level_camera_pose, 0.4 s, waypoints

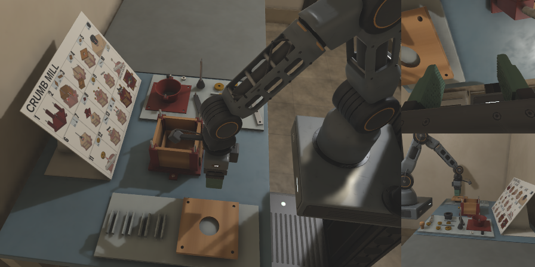R 47 667 445, 0 100 0, 10 0 99, 73. Base. Camera 782, 1 77 64, 100 -2 0
R512667361500600500510500599073 B500500500

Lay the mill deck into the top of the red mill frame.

R513665343500600500510500600073
